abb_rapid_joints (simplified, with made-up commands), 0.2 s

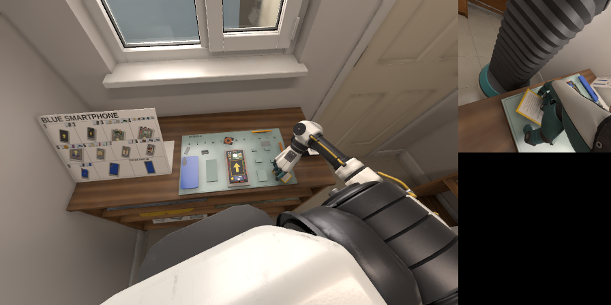R joints -9 50 98 85 -95 -104, 262 -384 21, 0 0 -100, -35 94 0, 41, tips 15 8 118, 15 85 118, 6 43 75, -9 40 66, -21 39 60. Torso joints 380. Base. Camera 63 -33 708, 49 -21 -85, -39 -92 0
MoveAbsJ [-8.5,49.7,98.1,84.8,-95.1,-103.7], v10, fine, tool0;
g_MoveTo 41.1;
Set_thumb [15.0,8.3,117.6];
Set_index [15.2,85.4,118.0];
Set_middle [6.0,43.4,74.8];
Set_ring [-9.5,40.0,66.1];
Set_little [-21.3,39.1,59.7];
Set_torso [380.0];
Set_base [0.0,0.0,0.0];

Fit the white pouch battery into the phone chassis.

MoveAbsJ [-8.9,49.5,98.8,84.6,-95.0,-103.2], v20, fine, tool0;
g_MoveTo 41.8;
Set_thumb [15.8,7.3,118.0];
Set_index [15.1,85.6,118.2];
Set_middle [6.0,43.4,74.7];
Set_little [-21.5,39.3,59.5];
